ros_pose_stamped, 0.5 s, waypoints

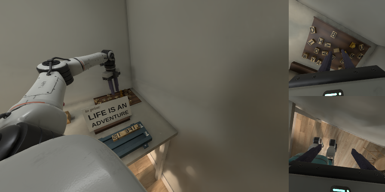R 275 -182 225, -1 0 -100, 0 -100 0, 128. L 417 664 76, 0 0 -100, 93 36 0, 39. Base. Head 45 34. Camera 135 63 455, 58 59 -56, 71 -70 0
right_pose: {position: {x: 0.2746, y: -0.1819, z: 0.2253}, orientation: {x: -1.000, y: 0.001, z: 0.003, w: 0.000}}
right_gripper: {position: 0.1280}
left_pose: {position: {x: 0.4174, y: 0.6644, z: 0.0757}, orientation: {x: 0.565, y: 0.825, z: 0.000, w: 0.002}}
left_gripper: {position: 0.0391}
base: {forward: 0.0000, left: 0.0000, turn_left: 0.000}
head: {pan: 0.791, tilt: 0.591}

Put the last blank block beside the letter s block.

right_pose: {position: {x: 0.2726, y: -0.1819, z: 0.2260}, orientation: {x: -1.000, y: 0.000, z: 0.001, w: 0.000}}
left_pose: {position: {x: 0.4155, y: 0.6644, z: 0.0769}, orientation: {x: 0.565, y: 0.825, z: 0.002, w: 0.004}}
base: {forward: -0.0021, left: 0.0000, turn_left: 0.000}
head: {pan: 0.789, tilt: 0.589}
